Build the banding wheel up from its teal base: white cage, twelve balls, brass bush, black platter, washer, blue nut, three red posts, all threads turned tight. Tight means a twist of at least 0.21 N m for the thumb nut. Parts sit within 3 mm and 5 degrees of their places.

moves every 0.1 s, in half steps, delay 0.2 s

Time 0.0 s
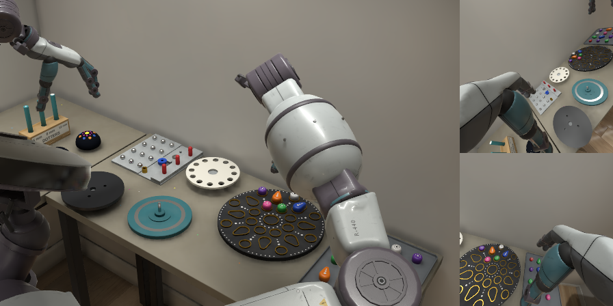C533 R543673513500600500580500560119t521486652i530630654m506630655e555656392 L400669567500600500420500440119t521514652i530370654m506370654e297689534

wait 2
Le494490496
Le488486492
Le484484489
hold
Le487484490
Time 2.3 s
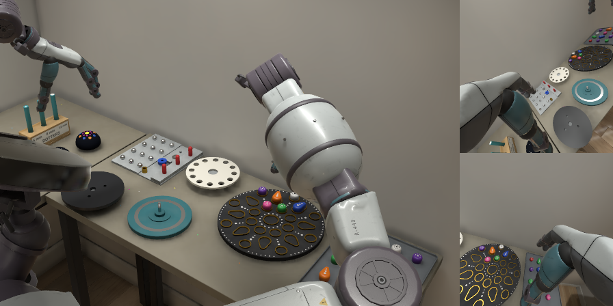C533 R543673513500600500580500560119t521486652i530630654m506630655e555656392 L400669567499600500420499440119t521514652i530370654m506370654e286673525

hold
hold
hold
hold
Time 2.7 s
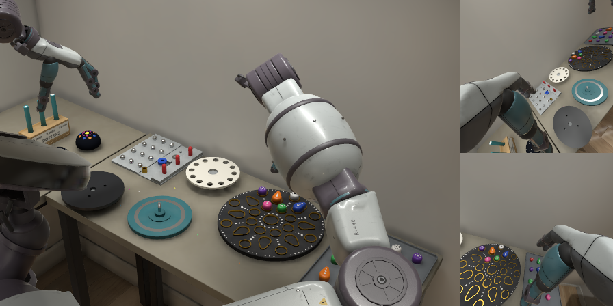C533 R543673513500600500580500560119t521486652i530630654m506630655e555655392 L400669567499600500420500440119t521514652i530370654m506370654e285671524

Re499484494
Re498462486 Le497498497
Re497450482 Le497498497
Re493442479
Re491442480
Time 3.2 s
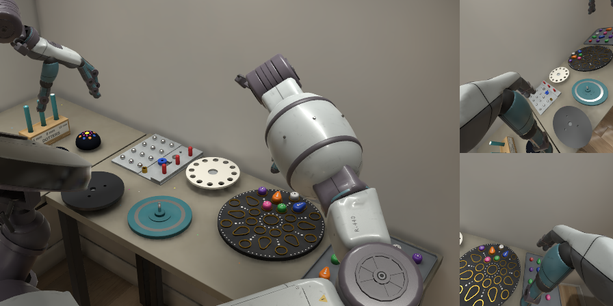C533 R543674513500600500580500560119t521486652i530630654m506630655e554651390 L400669567499600500420499440119t521514652i530370654m506370654e285671524

R500500500e490446482
Re490454487
hold
Re497488497
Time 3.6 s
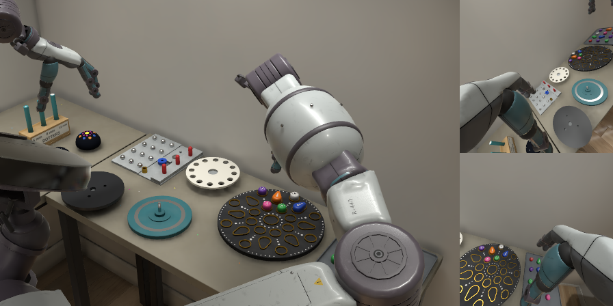C533 R543673513500600500580500560119t521486652i530630654m506630655e552639386 L400669567499600500420499440119t521514652i530370654m506370654e285671523

hold
hold
hold
Li500499500
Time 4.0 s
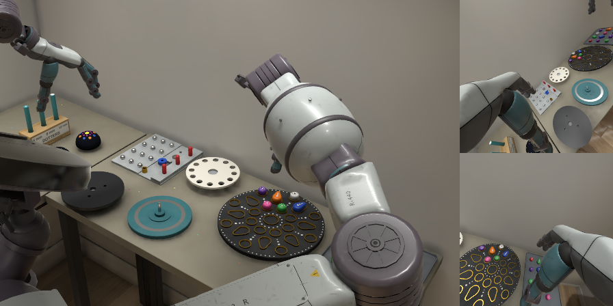C533 R543673513500600500580500560119t521486652i530630654m506630655e552635385 L400669567499600500420499440119t521514652i530370654m506370654e285671524

Lt500506498i500493497m500497498
Lt498515493i500482490m500489493
Lt503526484i500475483m500477485
Lt505525481i500475481m500475482
Lt502516486i500484485m500485487
Lt500508491i500492491m500491491
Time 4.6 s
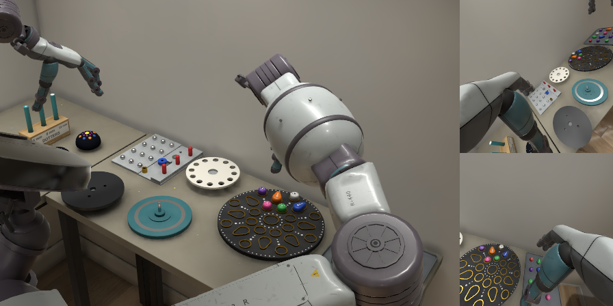C533 R543673513500600500580500560119t521486652i530630654m506630655e552635385 L400669567499600500420499440119t521528646i530356648m506359648e285671524

Lt496503496i500497495m500495495
Lt498501498i500499497
L503500501t498497501i500503502m500502502
L514504503t500498502i500502502m500502501e510508513
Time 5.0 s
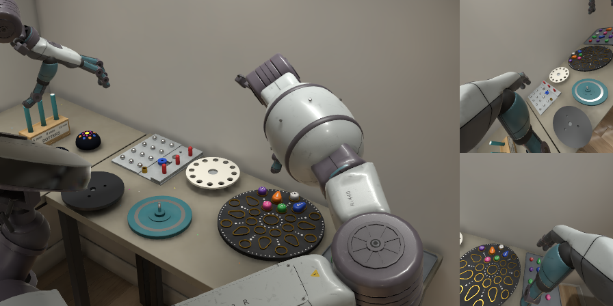C533 R543673513500600500580500560119t521486652i530630654m506630655e552635385 L400669567499600500420500440119t523544631i530341632m506342633e285671524

L530508504500502500500t500499500i500499500m500501500e522508525
L551512508500506500500t500497502i500501502m500501502
L571518513502512499500t500495503i500504502m500502501
L588524517503518501500t500499500i500501501m500499500
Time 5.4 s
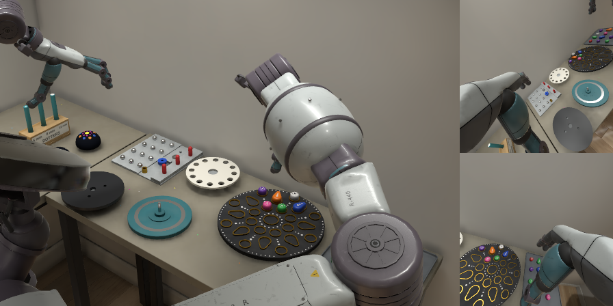C533 R543673513500600500580500560119t521486652i530630654m506630655e552635385 L402669568500600500420500440119t521542632i530343633m506342634e288672526

L597524519504524500500t500500501i500501500m500501500
L602526519504524498500t500501500i500499500m500500501
L601526517504524498500
L601524517506524498500
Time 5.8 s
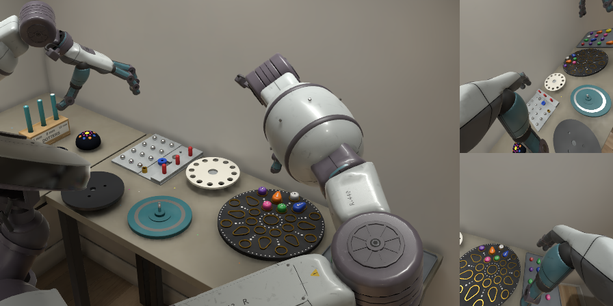C533 R543673513500600500580500560119t521486652i530630654m506630655e551635385 L419674571499600501414500449119t521540633i530344634m506343634e299669537

L601526517506524498500
L599534518504526498500
L597540517504526498500
L592548517506524498500
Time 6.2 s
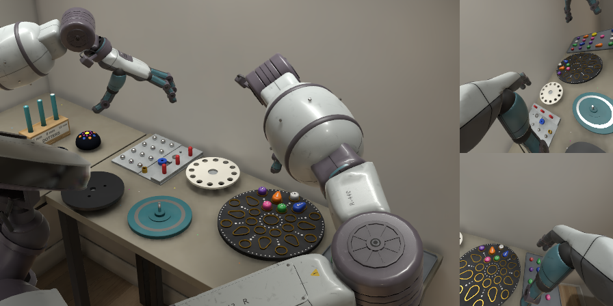C533 R543673513500600500580500560119t521486652i530630654m506630655e551635385 L441679575500600504406501466119t521540633i530344634m506343635e315666549

L588556517506524498500
L582564515504524498500
L578570514504524498500
L571578513505524496500
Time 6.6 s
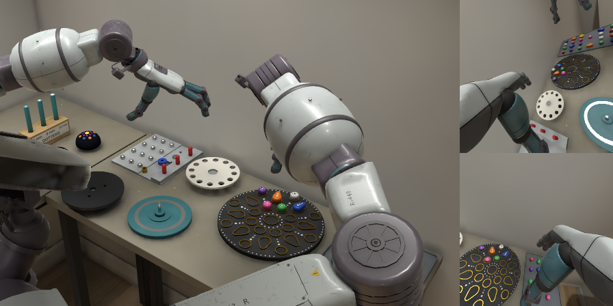C533 R543673513500600500580500560119t521486652i530630654m506630655e551635385 L464690579501600507401502487119t521540633i530344634m506343635e330665556

L565580514505524496500e548500516
L558576512504520498500e549500514
L550566511504514498500
L543558508
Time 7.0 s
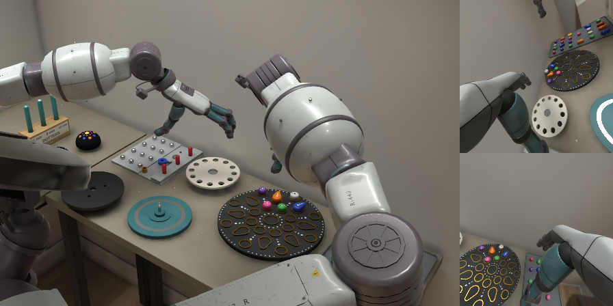C533 R543673513500600500580500560119t521486652i530630654m506630655e552635385 L479705582503600508400502503119t521540633i530344634m506343635e343666561

L531548506e527496506
L520530507
L512516503
L506508499
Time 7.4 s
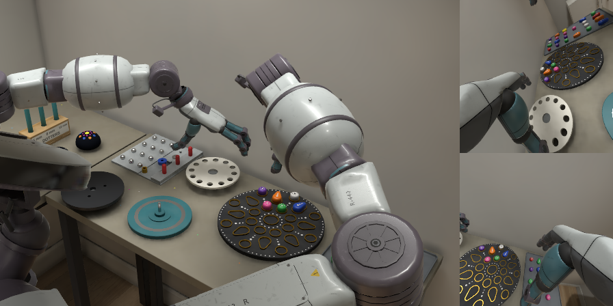C533 R543673513500600500580500560119t521486652i530630654m506630655e552635385 L490720584504599510401502512119t521540633i530344634m506343635e352666563

hold
hold
L498508501
L498518501
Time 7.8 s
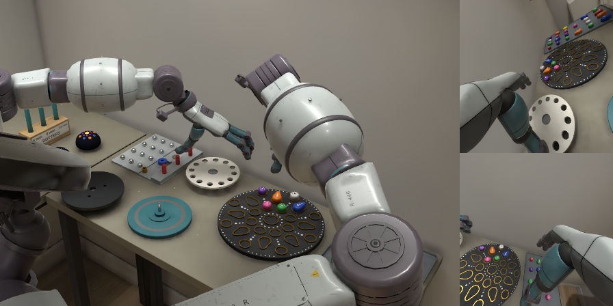C533 R543673513500600500580500560119t521486652i530630654m506630655e552635385 L492722584504599510401503512119t521540633i530344634m506343635e354666563

L499532503
L499540503
L498542501
L500538500e507494501
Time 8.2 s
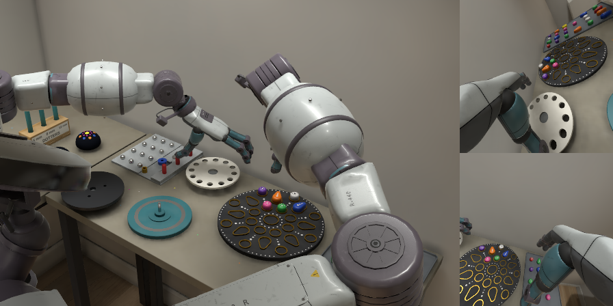C533 R543673513500600500580500560119t521486652i530630654m506630655e552635385 L491727585504599510401503512119t521540633i530344634m506343635e353667563

L500530500
L500522500
L498518501
R500500500 L500510500
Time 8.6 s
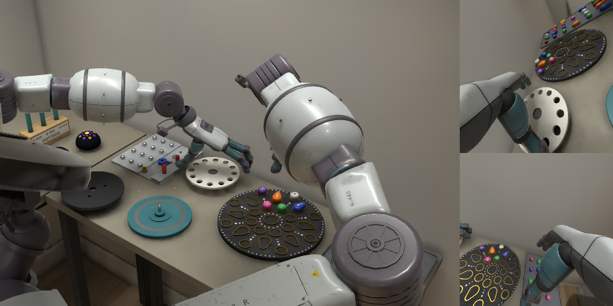C533 R543673513500600500580500560119t521486652i530630654m506630655e552635385 L491734585504599510401503512119t521540633i530344634m506343635e354667564

L500504500
hold
Lt500498503i500502502m500502502
Lt500494507i500505505m500506505
Lt500490508i500509508m500509508
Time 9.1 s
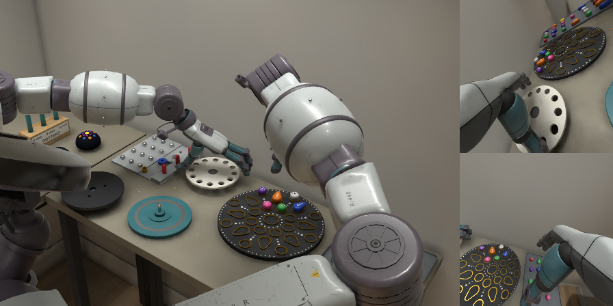C533 R543673513500600500580500560119t521486652i530630654m506630655e552635385 L491736585504599510401503512119t521540633i530344634m506343635e354667564

Lt500489508i500511509m500511509
Lt500490506i500511509m500511509
Lt500499502i500511508m500511508
L500502500t500507494i500502500m500500499
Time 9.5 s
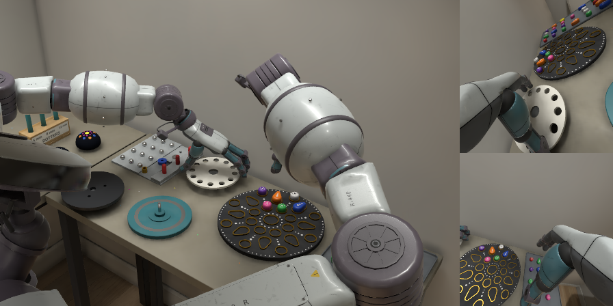C533 R543673513500600500580500560119t521486652i530630654m506630655e552635385 L491736585504599510401503512119t521530642i530354643m506353644e354667564

Lt500504496i500502499
L498504501501500502500t500500498
Lt501499501i500505503m500503502
Lt502496503i500506504m500505503
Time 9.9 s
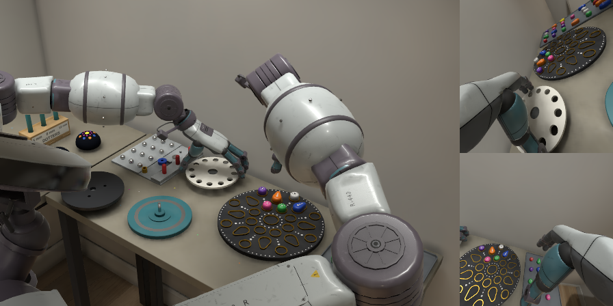C533 R543673513500600500580500560119t521486652i530630654m506630655e552635385 L491737585504599510401503512119t519532641i530358645m506356645e354668564

Lt499497502i500508504m500505503
Lt499494503i500508504m500504502
Lt499493503i500508504m500505502
L500500500t499494502
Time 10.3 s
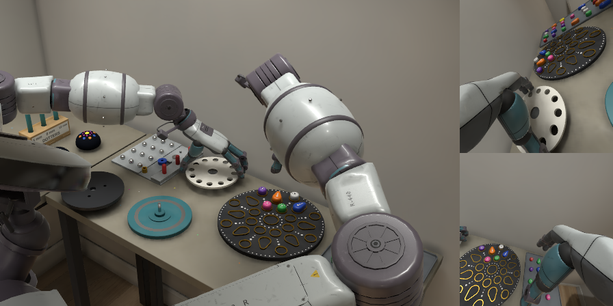C533 R543673513500600500580500560119t521486652i530630654m506630655e552635385 L491736585504599510401503512119t521529643i530359647m506359648e354667564

L500496500i500509504
L501486502t498496501
L499472498
L489458485t501494503i500510504m500505503
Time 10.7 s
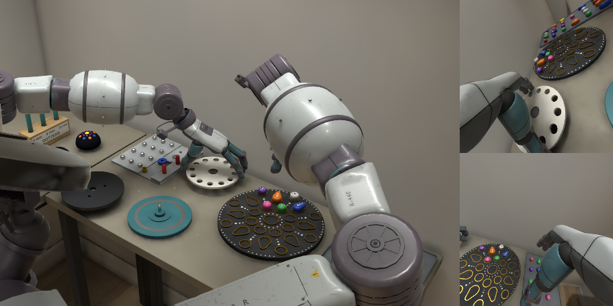C533 R543673513500600500580500560119t521486652i530630654m506630655e552635385 L491736585504599510401503512119t521526644i530358647m505358648e354667564

L478452468t502495502i500505502m500503502
L459466446m500503502
L456488443t501503500i500496499m500499501
L476498469t500501501
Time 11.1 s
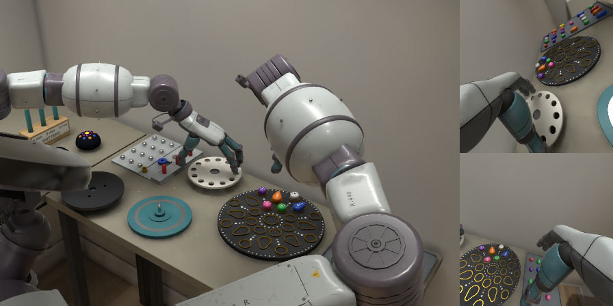C533 R543673513500600500580500560119t521486652i530630654m506630655e552635385 L489728582504599511401503512119t521521646i530369652m506365651e351665563

Lt500502500i500497499m500499500
Li500498499
Lt500498502
Lt500497501i500501500m500501500
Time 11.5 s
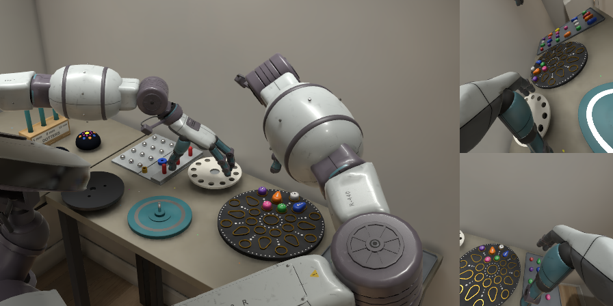C533 R543673513500600501580500560119t521486652i530630654m506630655e552635385 L483726574504599511401503512119t522522647i530366651m506364652e344664561

Lt500494502i500504501m500502500
L504500505t500499500i500500499m500498498
L509500511t497511496i500488493m500488492
L520498522t502521487i500484489m500486489
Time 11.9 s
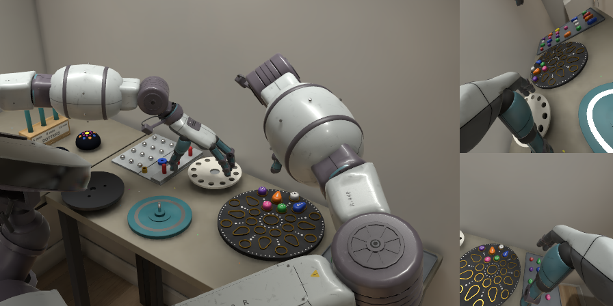C533 R543673513500600500580500560119t521486652i530630654m506630655e552635385 L483726574504599510401503512119t522517649i530367651m506366652e344664561

L530496535t500519487i500481486m500483487
L534496538t501513488i500487489m500487490
L529498533t499507493
L522498525
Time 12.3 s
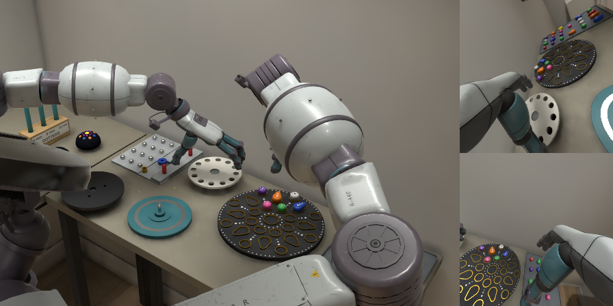C533 R543673513500600500580500560119t521486652i530630654m506630655e552635385 L488725580504599510401503512119t523536639i530350639m505350639e349663562

L514498518t500500498
L507498510t500500499
hold
hold
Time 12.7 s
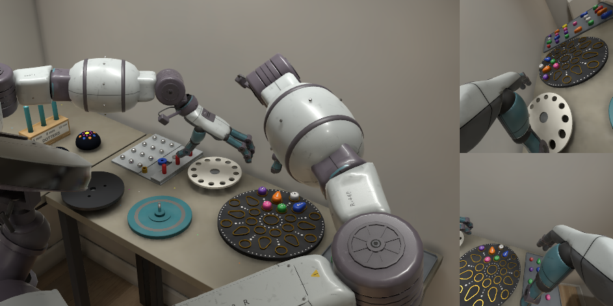C533 R543673513500600500580500560119t521486652i530630654m506630655e552635385 L492725585504599510401502512119t522540634i530345634m505344635e355663563

L500512500
L502524499
L502536499
L500542500e505518502
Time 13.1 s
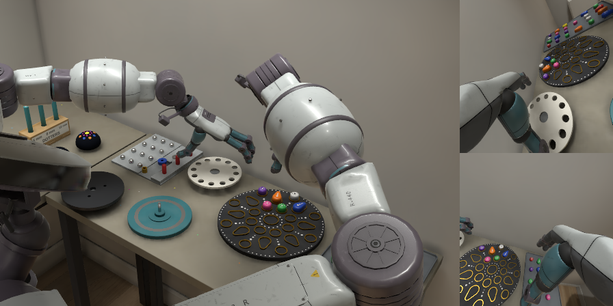C533 R543673513500600500580500560119t521486652i530630654m506630655e552635385 L493727585504599510401502512119t522540633i530345634m505344635e355663564

L501540502
L501532502
L500522500
L499512498
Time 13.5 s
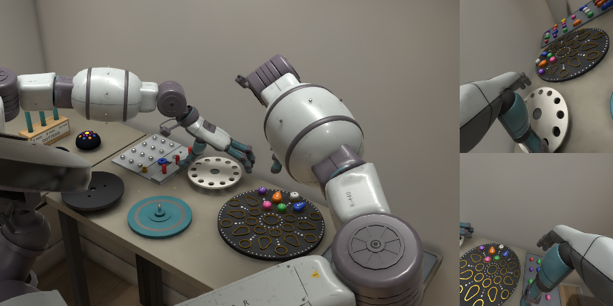C533 R543673513500600500580500560119t521486652i530630654m506630655e552636385 L493735585504599510401502512119t522540633i530345634m505343635e356666564

L500504500
L500502500
Lt500498502i500500501m500502502
Lt500496506i500504504m500505505
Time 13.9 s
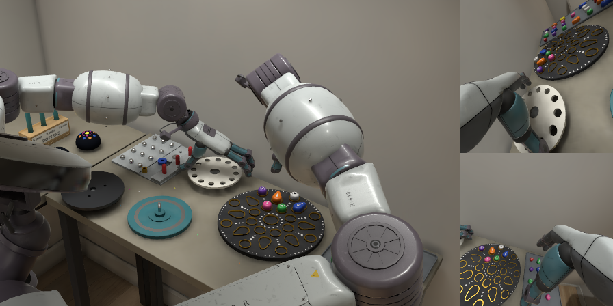C533 R543673513500600500580500560119t521486652i530630654m506630655e552635385 L493737585504599510401503512119t522540633i530345634m505343635e356666564

Lt500492508i500508507m500508508
Lt500489508i500511509m500510509
Lt500493506i500511509m500511509
Lt500503498i500511509m500512508
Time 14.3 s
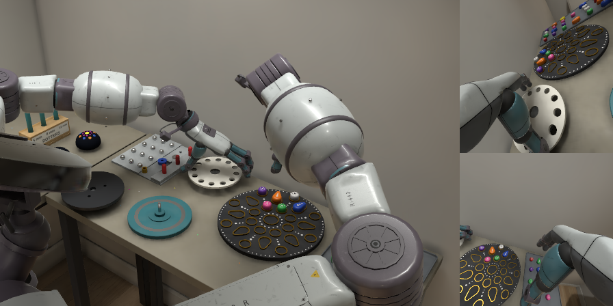C533 R543673513500600500580500560119t521486652i530630654m506630655e552636385 L493737585504599510401502512119t522535640i530350639m505349641e356666564

Lt500505495i500500499m500501499
Lt500501497i500500498
Lt500494502i500499497m501497496
Lt500492505i500505502m500504501
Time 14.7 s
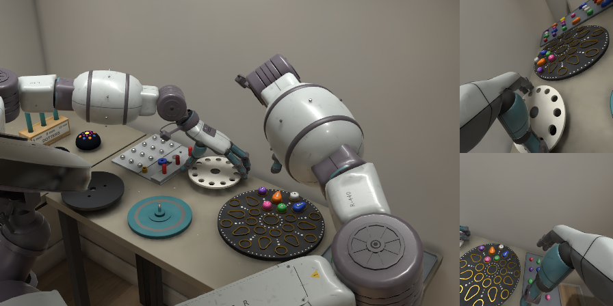C533 R543673513500600500580500560119t521486652i530630654m506630655e552636385 L493737585504599510401503512119t522536638i530357646m505357647e356666564

Lt500496503i500504502m500504502
hold
Lt499499501i500503502
Lt499497502i500505503m500503502
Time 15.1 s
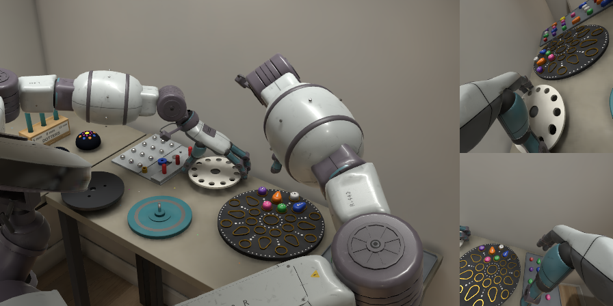C533 R543673513500600500580500560119t521486652i530630654m506630655e552636385 L493737585504599510401502512119t522531641i530357645m506357646e356666564

L500496500t499496502i500506503m500504502
L500492500t499495502i500507504m500506503
L500484500i499508504
L498472496
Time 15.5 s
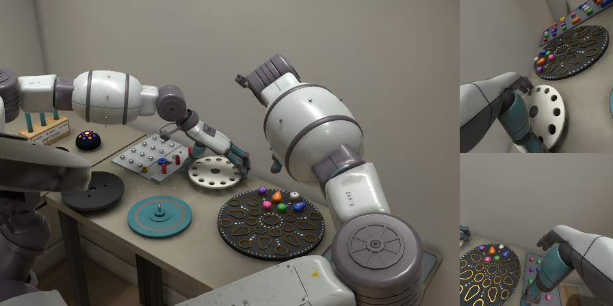C533 R543673513500600500580500560119t521486652i530630654m506630655e552636385 L493737585504599510401503512119t522529643i530357645m506357647e356666564

L488456483
L475450467
L457464445500498500500
L441486429e429508483
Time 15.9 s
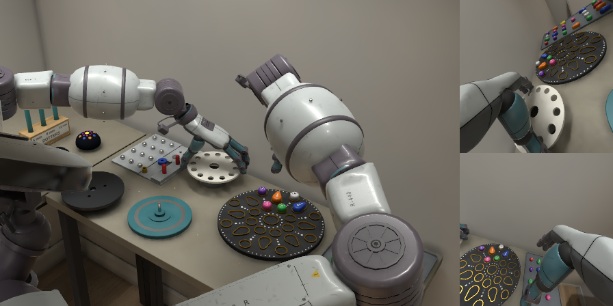C533 R543673513500600500580500560119t521486652i530630654m506630655e552636385 L491730583504599510401503512119t522528644i530357646m505357648e354664564

L436498421500498500500e427514481
L437502418498498501500e430510480
L438502418498496501500e436512478
L437500420
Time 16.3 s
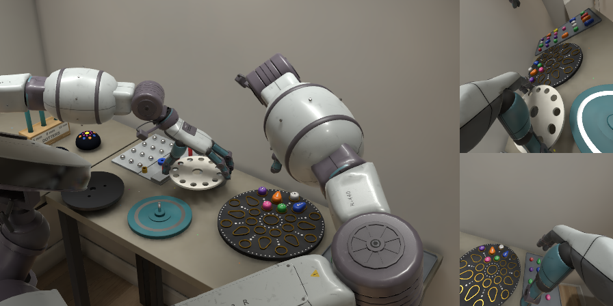C533 R543673513500600500580500560119t521486652i530630654m506630655e552635385 L479727567504599511401503510119t522528644i530357646m505357648e341665560

L438500422498498501500t498498500i500509503m501507502
L442500427498498501500
L452502438
L462504451
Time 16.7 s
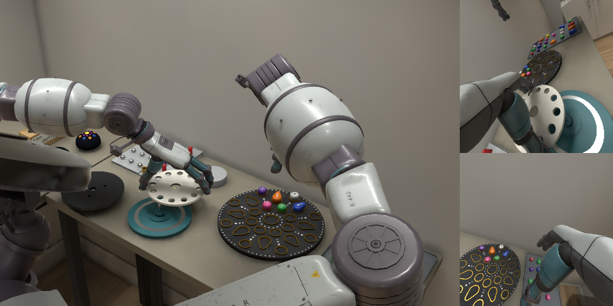C533 R543673513500600501580500560119t521486652i530630654m506630655e552635385 L466727550504599511400503508119t522528643i530357646m506357648e326667555

L475504467
L486506482
L494504492
hold
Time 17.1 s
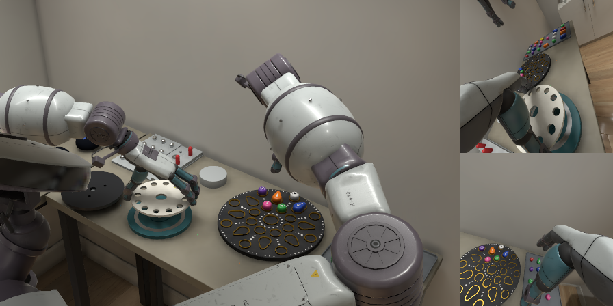C533 R543673513500600500580500560119t521486652i530630654m506630655e552635385 L459727541504599511400503507119t522528643i530357646m506357648e318670551

hold
hold
L498510501
L497522499
L498528501
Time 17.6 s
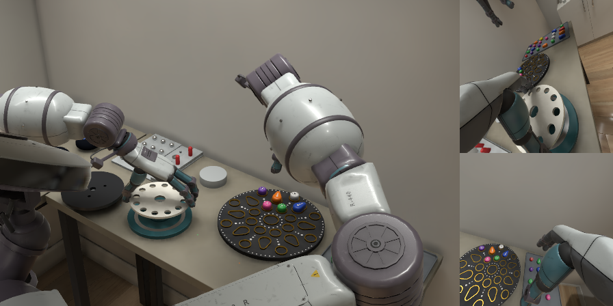C533 R543673513500600500580500560119t521486652i530630654m506630655e552635385 L458728540504599511400503507119t522528643i530357646m506357648e317670550

L498528501
L500522500
L500514500
L500508500
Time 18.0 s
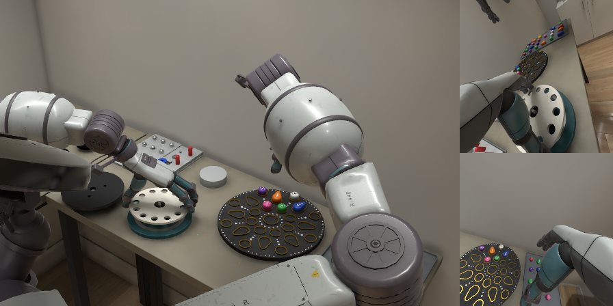C533 R543673513500600500580500560119t521486652i530630654m506630655e552635385 L458733540504599510400503507119t522528643i530357646m506357648e317670550

hold
Li499510504
hold
hold
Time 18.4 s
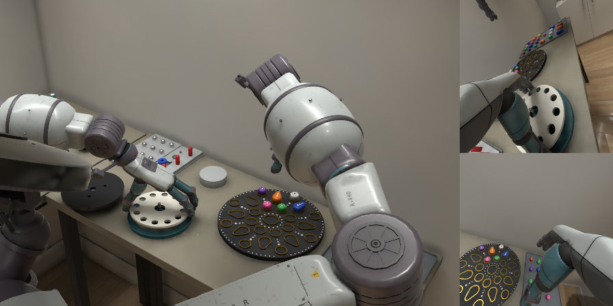C533 R543673513500600500580500560119t521486652i530630654m506630655e552635385 L458736540504599510400503507119t522528643i530357646m506357648e318671550

L499500498
L499502498
L500506500
L500510500
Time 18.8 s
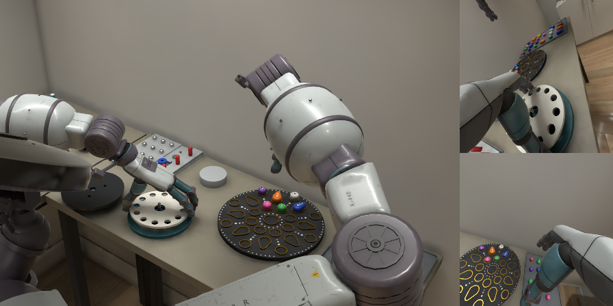C533 R543673513500600500580500560119t521486652i530630654m506630655e552635385 L458736540504599510400503507119t522528643i530357646m506357648e317671550

L500512500
L500510500
L498508501
L500498500
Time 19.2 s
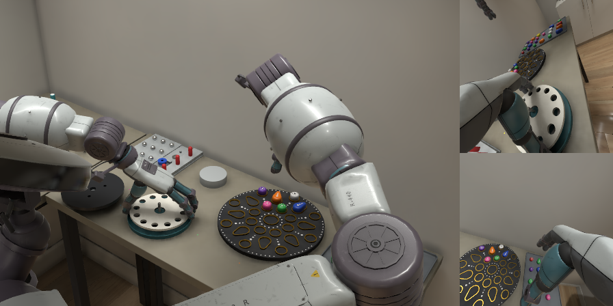C533 R543673513500600500580500560119t521486652i530630654m506630655e552635385 L457737539504599510400503508119t522528643i530357646m506357648e318671550

hold
hold
hold
hold
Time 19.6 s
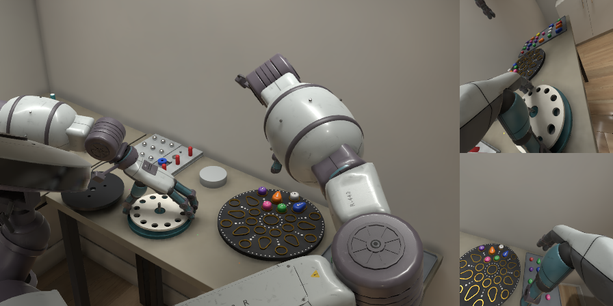C533 R543673513500600500580500560119t521486652i530630654m506630655e552635385 L458738539503599511400502508119t522528643i530357646m506357648e318671551

hold
L500502500t498499500i499507503m501505501
Lt500499500i500502501m500502500
Lt500501500i500500499m500499500
Lt500501499i500500499m500499499
Lt499502499i500500499
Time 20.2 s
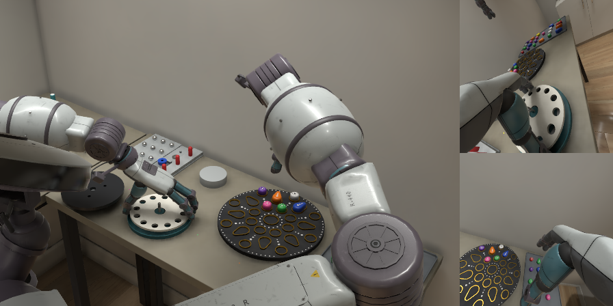C533 R543673513500600500580500560119t521486652i530630654m506630655e552635385 L457738539503599511400503507119t522528643i530356646m506356647e318671550

L500500500i500499500m500499499
Lt500504498i500497498m500497497
Lt500508495i500493494m500492493
Lt500507495m500492493
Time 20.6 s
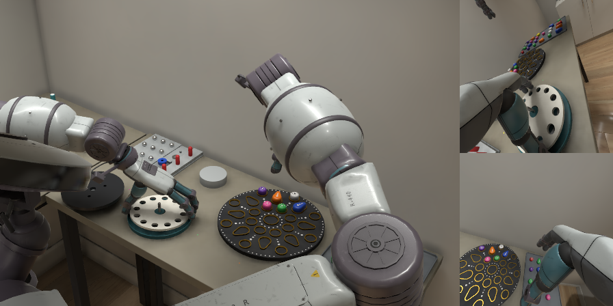C533 R543673513500600500580500560119t521486652i530630654m506630655e552635385 L457738539504599510400503507119t521530642i531355644m506355646e318671550

Lt500504497i499495496m500495495
hold
L500492500t500499501
L500482500
